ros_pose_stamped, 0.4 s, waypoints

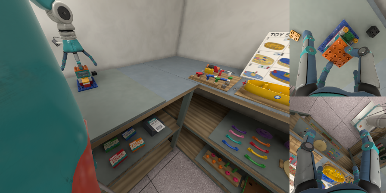R 454 -363 299, 0 0 -100, 1 100 0, 126, tips 0 -73 123, 72 0 123, 0 72 123, -72 0 123. L 180 679 117, 2 7 -100, 10 99 7, 44, tips 0 31 122, 81 0 120, 0 -27 120, -75 0 122. Base. Head 52 34. Camera 130 67 274, 51 65 -56, 78 -62 0
right_pose: {position: {x: 0.4539, y: -0.3633, z: 0.2986}, orientation: {x: -0.005, y: -1.000, z: 0.000, w: 0.001}}
right_gripper: {position: 0.1261}
right_thumb: {thumb_x: 0.0000, thumb_y: -0.0726, thumb_z: 0.1232}
right_index: {index_x: 0.0724, index_y: 0.0000, index_z: 0.1233}
right_middle: {middle_x: 0.0000, middle_y: 0.0725, middle_z: 0.1232}
right_ring: {ring_x: -0.0725, ring_y: 0.0000, ring_z: 0.1232}
left_pose: {position: {x: 0.1803, y: 0.6793, z: 0.1174}, orientation: {x: 0.048, y: 0.998, z: 0.034, w: 0.006}}
left_gripper: {position: 0.0441}
left_thumb: {thumb_x: 0.0000, thumb_y: 0.0309, thumb_z: 0.1223}
left_index: {index_x: 0.0806, index_y: 0.0000, index_z: 0.1202}
left_middle: {middle_x: 0.0000, middle_y: -0.0266, middle_z: 0.1204}
left_ring: {ring_x: -0.0751, ring_y: 0.0000, ring_z: 0.1216}
base: {forward: 0.0000, left: 0.0000, turn_left: 0.000}
head: {pan: 0.901, tilt: 0.602}

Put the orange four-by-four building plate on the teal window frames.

right_pose: {position: {x: 0.4548, y: -0.3606, z: 0.2994}, orientation: {x: -0.005, y: -1.000, z: 0.002, w: 0.001}}
right_thumb: {thumb_x: 0.0000, thumb_y: -0.0725, thumb_z: 0.1232}
right_index: {index_x: 0.0723, index_y: 0.0000, index_z: 0.1233}
right_middle: {middle_x: 0.0000, middle_y: 0.0723, middle_z: 0.1233}
right_ring: {ring_x: -0.0723, ring_y: 0.0000, ring_z: 0.1233}
left_pose: {position: {x: 0.1799, y: 0.6783, z: 0.1073}, orientation: {x: 0.048, y: 0.998, z: 0.026, w: 0.002}}
left_gripper: {position: 0.0291}
left_thumb: {thumb_x: 0.0000, thumb_y: 0.0107, thumb_z: 0.1143}
left_index: {index_x: 0.0846, index_y: 0.0000, index_z: 0.1172}
left_middle: {middle_x: 0.0000, middle_y: -0.0030, middle_z: 0.1108}
left_ring: {ring_x: -0.0751, ring_y: 0.0000, ring_z: 0.1215}
base: {forward: 0.0000, left: 0.0000, turn_left: -0.001}
head: {pan: 0.899, tilt: 0.602}
